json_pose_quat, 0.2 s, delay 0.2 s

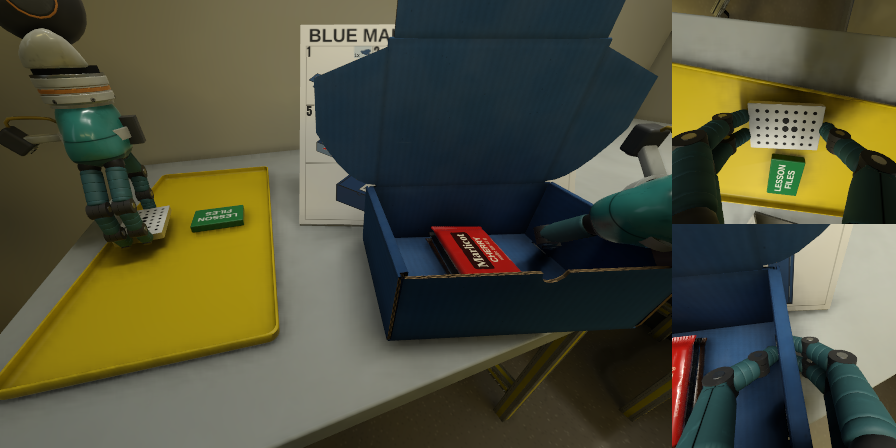R 489 -243 848, 65 -1 -76, 7 -100 6, 3, tips 0 -12 143, 12 8 145, -12 8 146. L 466 320 855, -1 -2 -100, 88 48 -1, 75, tips 0 48 145, 12 -44 146, -12 -44 146. Base. Head 7 33. Camera 196 11 1046, 83 10 -55, 12 -99 0
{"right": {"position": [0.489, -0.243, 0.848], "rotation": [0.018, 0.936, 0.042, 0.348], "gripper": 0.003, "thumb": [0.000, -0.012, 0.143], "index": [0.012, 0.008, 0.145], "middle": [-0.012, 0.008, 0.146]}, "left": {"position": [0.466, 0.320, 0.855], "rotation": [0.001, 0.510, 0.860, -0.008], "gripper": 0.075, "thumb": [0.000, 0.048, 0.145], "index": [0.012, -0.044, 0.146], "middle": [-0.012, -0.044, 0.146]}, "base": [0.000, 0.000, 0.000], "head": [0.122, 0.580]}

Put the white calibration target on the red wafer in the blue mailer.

{"right": {"position": [0.488, -0.243, 0.848], "rotation": [0.017, 0.936, 0.041, 0.348], "gripper": 0.000, "thumb": [0.000, 0.004, 0.135], "index": [0.012, -0.007, 0.138], "middle": [-0.012, -0.010, 0.136]}, "left": {"position": [0.465, 0.306, 0.873], "rotation": [0.001, 0.509, 0.860, -0.008], "gripper": 0.060, "thumb": [0.000, 0.030, 0.144], "index": [0.012, -0.030, 0.145], "middle": [-0.012, -0.031, 0.145]}}
